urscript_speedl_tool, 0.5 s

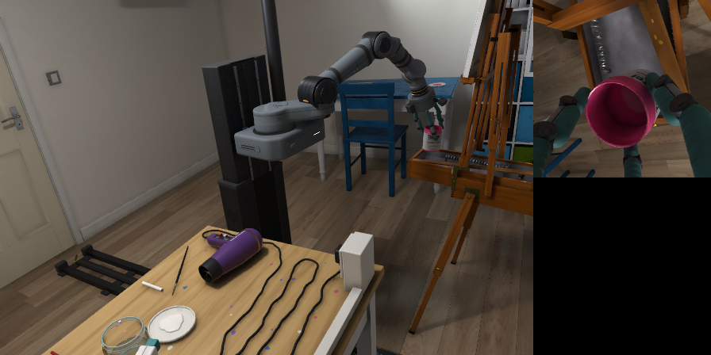R 635 576 1596, 35 92 15, -16 22 -96, 72. Base. Camera 673, -5 40 92, 99 13 0

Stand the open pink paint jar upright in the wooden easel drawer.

speedl(in_tool([0.027, -0.035, 0.034, 0.03, -0.02, -0.02]), a=5)
rq_move(128)
set_base([0.000, 0.000, 0.000])
